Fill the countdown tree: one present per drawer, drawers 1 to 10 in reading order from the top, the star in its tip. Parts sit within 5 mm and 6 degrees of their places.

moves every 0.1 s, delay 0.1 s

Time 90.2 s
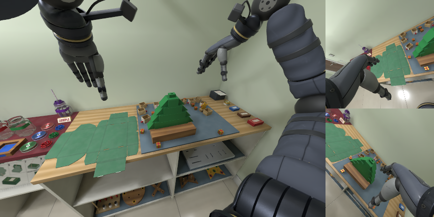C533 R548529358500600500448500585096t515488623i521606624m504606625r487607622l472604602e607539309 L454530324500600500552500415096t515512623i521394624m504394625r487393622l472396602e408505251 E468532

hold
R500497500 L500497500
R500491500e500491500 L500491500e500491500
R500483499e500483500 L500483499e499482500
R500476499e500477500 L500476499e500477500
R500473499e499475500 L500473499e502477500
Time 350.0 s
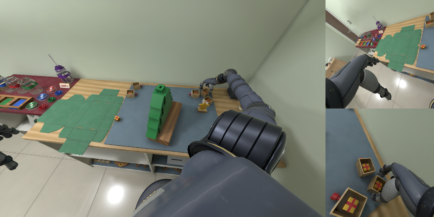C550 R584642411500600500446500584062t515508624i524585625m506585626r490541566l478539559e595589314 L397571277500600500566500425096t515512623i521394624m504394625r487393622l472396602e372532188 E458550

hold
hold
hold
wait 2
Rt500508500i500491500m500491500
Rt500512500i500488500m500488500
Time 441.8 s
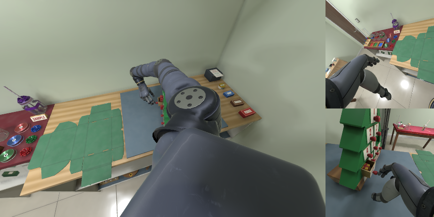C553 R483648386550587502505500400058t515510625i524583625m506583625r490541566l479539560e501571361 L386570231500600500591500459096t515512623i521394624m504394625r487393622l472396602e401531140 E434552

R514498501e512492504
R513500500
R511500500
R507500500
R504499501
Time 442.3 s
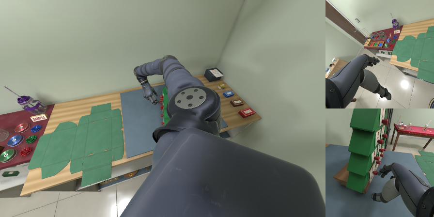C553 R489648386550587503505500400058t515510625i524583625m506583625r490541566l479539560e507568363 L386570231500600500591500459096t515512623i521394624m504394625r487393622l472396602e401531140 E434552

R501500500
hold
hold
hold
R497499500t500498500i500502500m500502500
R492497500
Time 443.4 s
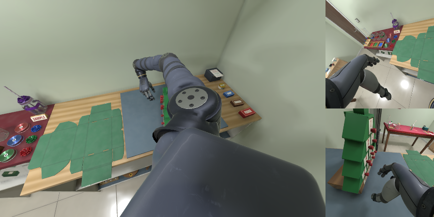C553 R482634390542590492480500402062t514508625i524585625m507585625r490541566l479539560e510564364 L386571231500600500591500459096t515512623i521394624m504394625r487393622l472396602e401531140 E434552

R514447516503531509500
R525450517504532509500
R534454517505532509500
R541460517506531508500
R547466516507530507500
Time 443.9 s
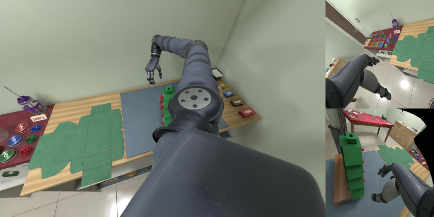C553 R495609398518597482429500430062t514508625i524585625m507585625r490541566l479539560e541552362 L386570231500600500591500459096t515512623i521394624m504394625r487393622l472396602e401531140 E434552

R552474516507529506500
R555482516507528505500e553493474
R556491516508527503500e546498473
R556499517508527503500
R556508516508527502500
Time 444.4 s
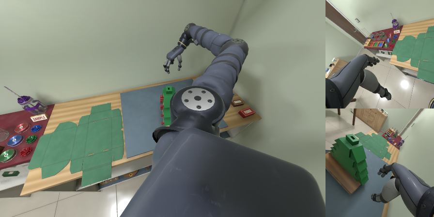C553 R524601407502600491403500476062t514508625i524585625m507585625r490541566l479539560e569548347 L386570231500600500591500459096t515512623i521394624m504394625r487393622l472396602e401531140 E434552

R554516516508526501500
R551524515508524500500
R548530514508523499500
R543537514507522499500
R539541514507520499500
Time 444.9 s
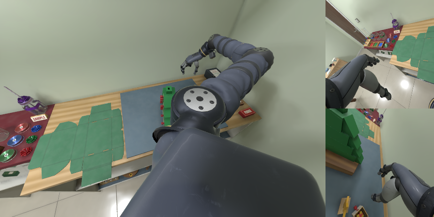C553 R551615416501600505402500522062t514508625i524585625m506585625r490541566l479539560e580551335 L386570231500600500591500459096t515512623i521394624m504394625r487393622l472396602e401531140 E434552

R534546513507519498500
R530549511506518497500
R525549510505516497500
R520545509504513498500
R514534507503510498500
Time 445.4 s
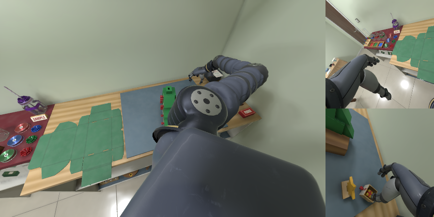C553 R566638421507599512413500549062t514508625i524585625m506585625r490541566l479539560e581561333 L386570231500600500591500459096t515512623i521394624m504394625r487393622l472396602e401531140 E434552

R508522505502506498500
R504511502501503499500
hold
hold
hold
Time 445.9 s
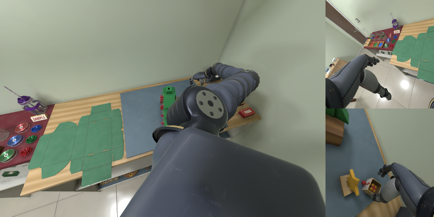C553 R569646423510599514417500556062t514508625i524585625m506585625r490541566l479539560e579568334 L386570231500600500591500459096t515512623i521394624m504394625r487393622l472396602e401531140 E434552

hold
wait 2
R500505500
R500510501501500500500
R500517502
R501522502e489524502
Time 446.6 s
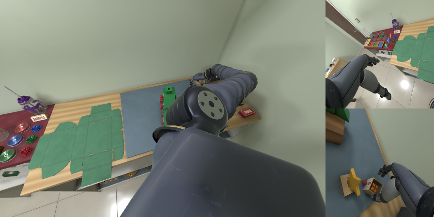C553 R569651423510598515417500556062t514508625i524585625m506585625r490541566l479539560e578571334 L386570231500600500591500459096t515512623i521394624m504394625r487393622l472396602e401531140 E434552

R501522502e487526502
R501518501e488521502
R501511500e492513501
R500506500e495508500
R500502500
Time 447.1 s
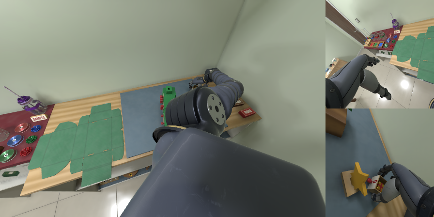C553 R570659424510598515417500556062t514508625i524585625m506585625r490541566l479539560e572581335 L386570231500600500591500459096t515512623i521394624m504394625r487393622l472396602e401531140 E434552

hold
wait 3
Rt501508500i500491500m500492500
Rt501512500i500488500m500488500
Rt500511500
Ri500498500m500498500r500500499l500500499
